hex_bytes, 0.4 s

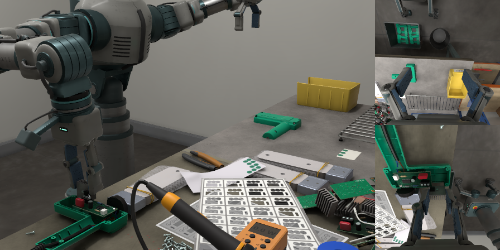R -179 325 683, 5 99 9, -85 -1 53, 32. L 188 134 1383, 1 100 0, 59 0 81, 96. Base. Camera 375, 0 31 95, 100 0 0

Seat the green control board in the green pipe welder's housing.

81F8018AA800800800FFF800800800800800800000800800800
